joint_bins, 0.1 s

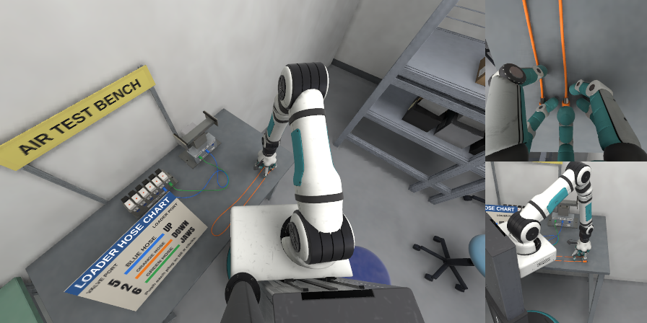R joints -5 57 112 1 12 9, 493 36 855, -1 0 -100, 99 -10 -1, 56, tips 0 -60 146, 21 -7 147, 16 21 146, 12 -17 93, -21 -7 147. Torso joints 869. Base. Camera 8 185 1797, 48 -2 -88, -4 -100 0

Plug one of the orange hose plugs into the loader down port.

128 128 128 128 128 128 87 128 128 128 128 128 128 127 127 128 128 128 128 127 127 129 128 128 128 128
